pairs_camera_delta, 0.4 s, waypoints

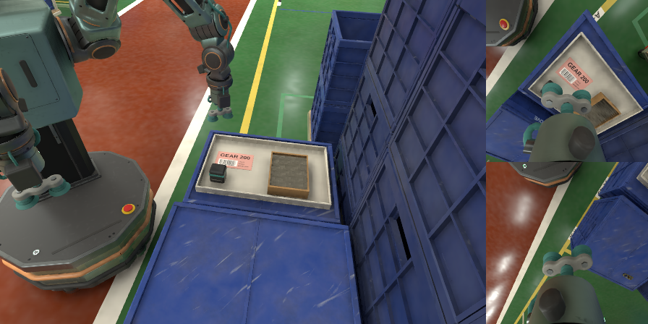R -328 55 479, -3 73 69, 81 -39 44, 40. L -68 -134 871, -2 73 68, 93 -24 29, 40. Camera 1137, 3 -73 -69

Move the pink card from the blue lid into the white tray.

done
